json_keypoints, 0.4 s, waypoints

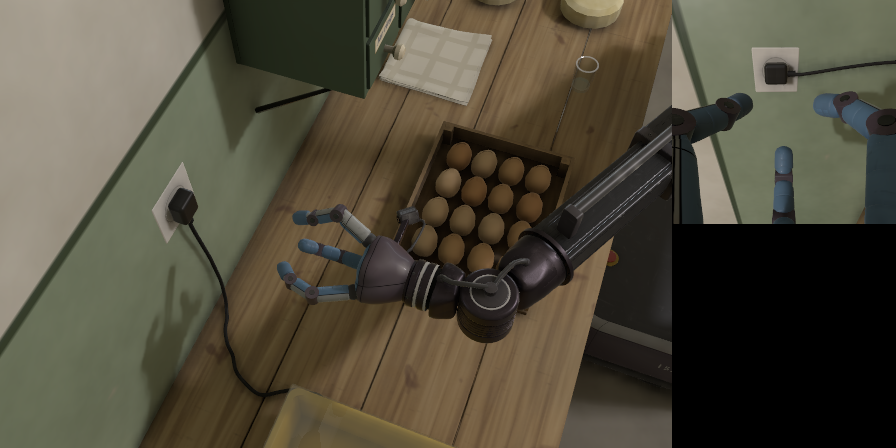R 671 715 292, 100 0 -4, -3 50 -87, 58, tips 0 -38 146, 32 18 146, -32 18 146. Camera 406 1142 1139, 24 -47 -85, -92 -38 -4
{"arm": {"points": [551.4, 715.9, 296.6, 672.5, 696.1, 326.0, 670.2, 734.8, 258.7], "thumb": [0.0, -37.9, 146.0], "index": [31.5, 18.0, 146.0], "middle": [-31.5, 18.0, 146.0]}}

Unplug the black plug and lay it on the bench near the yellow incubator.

{"arm": {"points": [712.4, 720.7, 301.6, 832.5, 699.8, 336.6, 832.3, 740.9, 265.6], "thumb": [0.0, -38.9, 146.6], "index": [34.1, 19.2, 146.7], "middle": [-34.1, 19.1, 146.7]}}
